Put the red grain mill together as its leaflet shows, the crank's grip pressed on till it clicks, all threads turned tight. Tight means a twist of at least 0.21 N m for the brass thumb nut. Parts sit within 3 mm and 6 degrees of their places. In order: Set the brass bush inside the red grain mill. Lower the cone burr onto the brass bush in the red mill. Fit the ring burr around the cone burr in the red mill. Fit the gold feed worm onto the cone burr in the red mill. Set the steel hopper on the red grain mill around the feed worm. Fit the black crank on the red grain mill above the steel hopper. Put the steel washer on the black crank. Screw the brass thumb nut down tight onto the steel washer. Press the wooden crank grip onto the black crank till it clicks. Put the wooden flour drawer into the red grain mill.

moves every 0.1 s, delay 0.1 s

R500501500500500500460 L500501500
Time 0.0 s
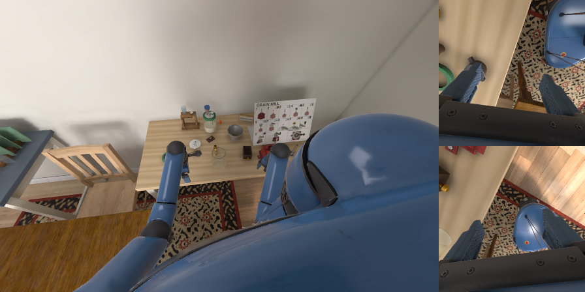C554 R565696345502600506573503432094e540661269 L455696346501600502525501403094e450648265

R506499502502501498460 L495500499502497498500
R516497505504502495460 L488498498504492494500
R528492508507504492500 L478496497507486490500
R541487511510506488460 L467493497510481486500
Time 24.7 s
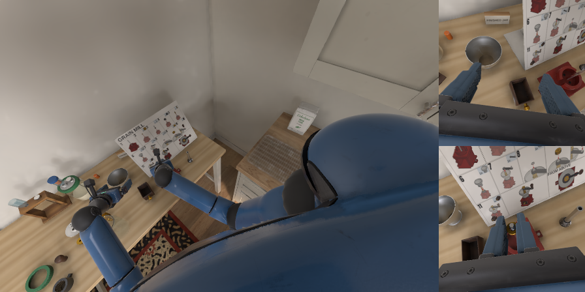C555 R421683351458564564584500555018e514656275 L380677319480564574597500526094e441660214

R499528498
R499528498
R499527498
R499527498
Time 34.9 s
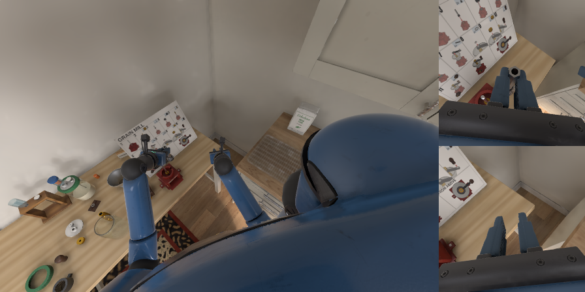C555 R496679368487564575599500517023e544659254 L436657354512564576599499484014e439657235

L478500492
L471501489500501501500
L470502489
L478504492
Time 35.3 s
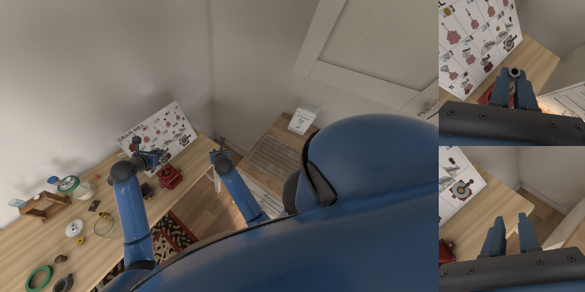C555 R496679368487564575598500517023e544659254 L427657351513564575599500483014e437657234

L489507495
L496506497
hold
hold
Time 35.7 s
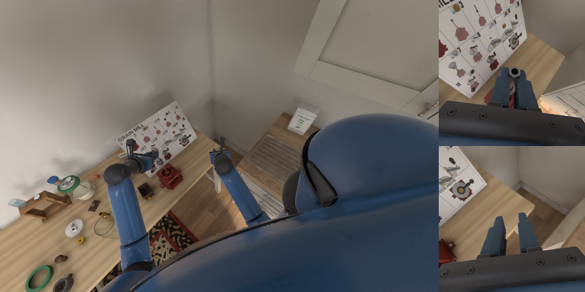C555 R496679368487564575599500517023e544659254 L422659350513565575599500483014e436657233

hold
hold
L498502498
L499505498
L499507497
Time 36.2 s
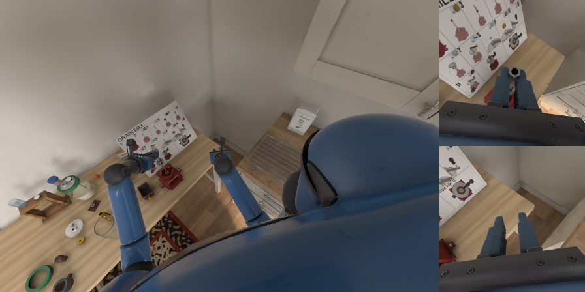C555 R496679368487564575599500517023e544659254 L422659350512565575599500483014e436657233

L499505497
hold
hold
L499511498
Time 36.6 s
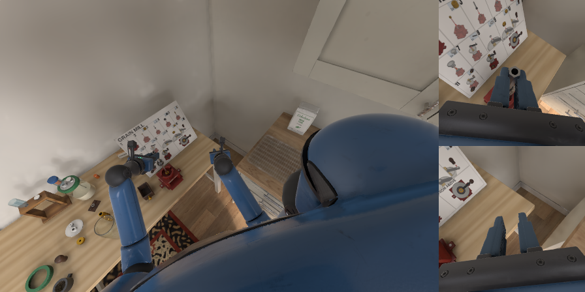C555 R496679368487564575599500517023e544659254 L422661349512565575599500483014e436657232

L499522498
L499528498
L499529498
L499531497
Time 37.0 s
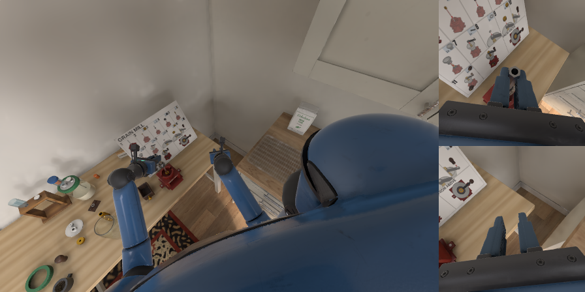C555 R496679368487564575599500517023e544659254 L422669350512565575599500483014e437658229

L499531497
L499530498
L499528498
L499522497
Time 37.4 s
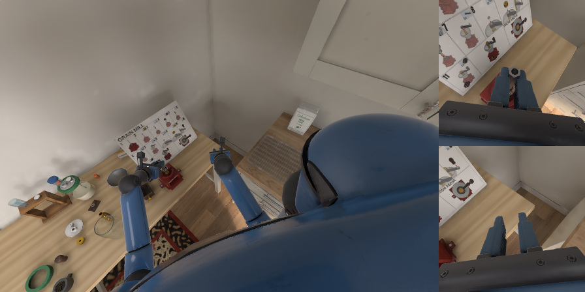C555 R496679368487564575599500517023e544659254 L422682350512564575599500483014e438659226

L499515497
L499508497
hold
hold
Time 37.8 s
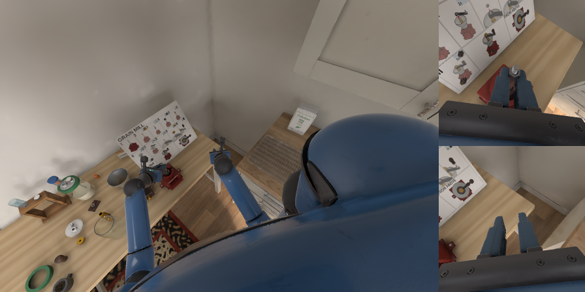C555 R496679368487564575599500517023e544659254 L422689349513564575599500483014e438659225

L499501498500500500516
hold
hold
hold
L498499497
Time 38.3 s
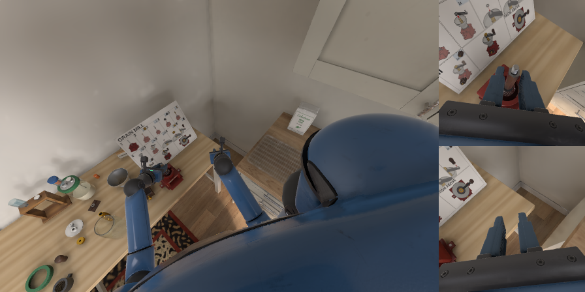C555 R496679368487564575599500517023e544659254 L422689349512564575599501483030e438659225

L497493489
L495486480
L491481472500500499500
L486480466500500499540
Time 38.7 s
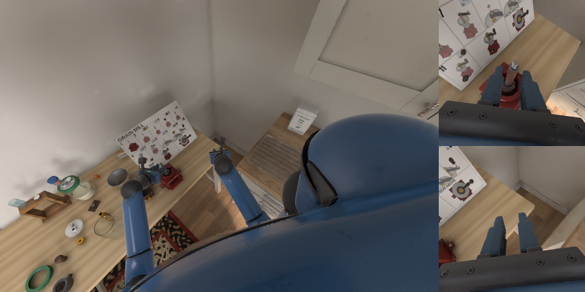C555 R496680368487564575598500517023e544659254 L422685345512564575599501483030e439659222

L477482461500499498540
L468486457500498498540
L461490455500496499540
L457493454499495499532
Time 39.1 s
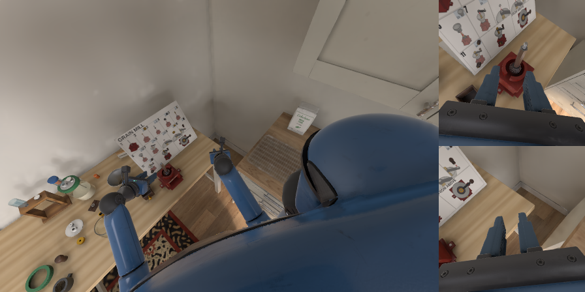C555 R495679368487564575598500517023e544659254 L413677330513564576599498485047e442660214

L455497453499493499500
L455499453499492500500
L455502452499491501500
L455503452499491501500
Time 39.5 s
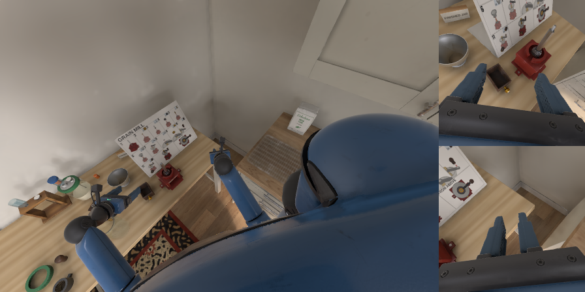C555 R496679368487564575598500517023e544659254 L395674310506564576600498495079e446660209

L456506452499490501500
L456508451498490501500
L457510450498490501500
L457512450499489501500
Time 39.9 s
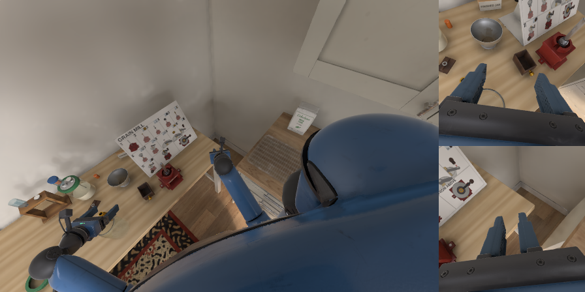C555 R496679368487564575598500517023e544659254 L376675289494565576600499509079e448660209

L459515449499489500500
L461517448499490500500
L463519448499490501500
L465521448499489501500
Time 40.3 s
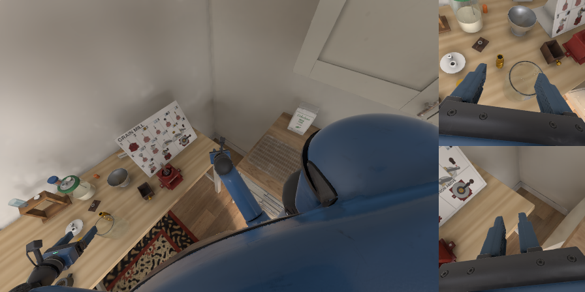C555 R496679368487564575598500517023e544659254 L360680268482565574597500524079e445660211

L467524448499490500500
L469527448500490500500
L471531449500490500500
L473533450500490501500
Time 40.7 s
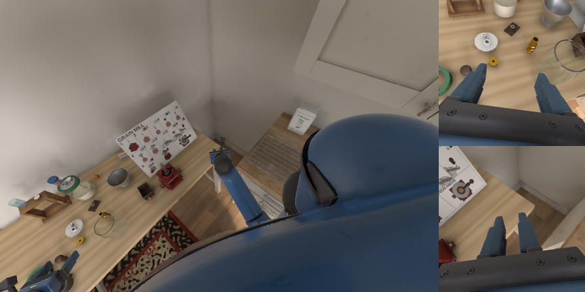C555 R496679368487564575598500517023e544659254 L346689246471565570592501538079e440660211

L477535452500490500500
L481536456500491500500
L485530465500493500500
L490522476500495499500
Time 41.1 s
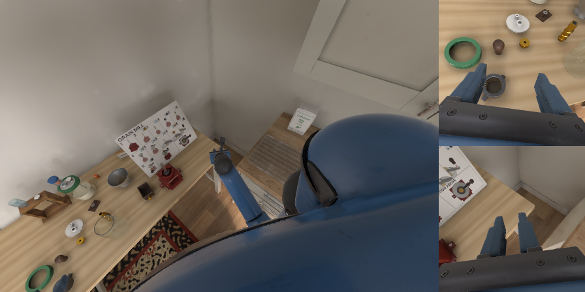C555 R496679368487564575598500517023e544659254 L337703226461564566586501551079e433659208

L495513488500497499500
L498506496
hold
hold
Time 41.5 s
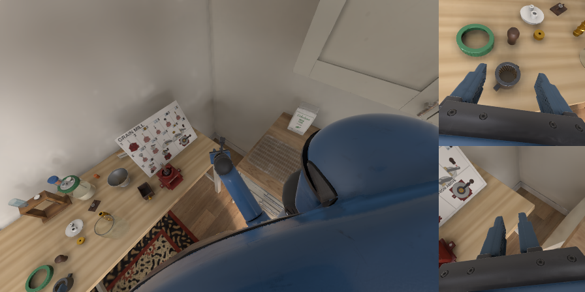C555 R496679368487564575598500517023e544659254 L335708220458564565584500555079e430659207

hold
L498503498
L498505499
L498505499
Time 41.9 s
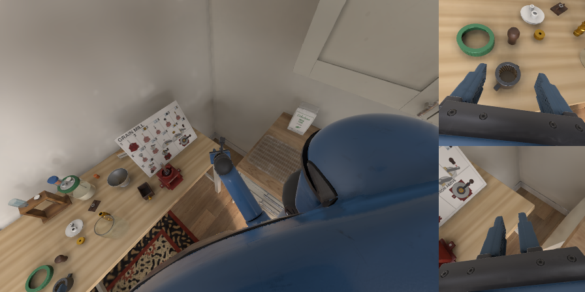C555 R496679368487564575599500517023e544659254 L335708220458564564584500555079e430659206

hold
hold
L494512503
L489521507
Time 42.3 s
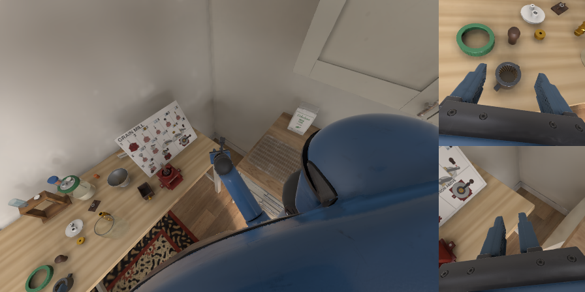C555 R496679368487564575599500517023e544659254 L334709220458564564584500555079e430659206

L489525509
L491524509
L493520507
L495515504
